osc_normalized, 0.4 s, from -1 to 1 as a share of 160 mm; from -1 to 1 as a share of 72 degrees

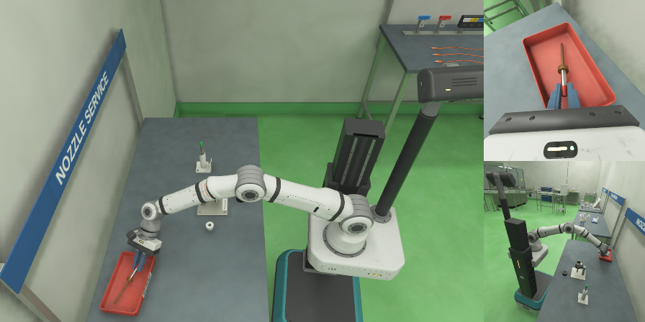R 282 -751 40, 61 -22 -76, -33 -94 0, 11. Base. Camera 848 -293 1244, -69 -9 -72, -14 99 0

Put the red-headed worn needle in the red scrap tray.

[-0.017, 0.007, -0.092, 0.000, 0.000, 0.000, 1.00, 0.000, 0.000, 0.000]
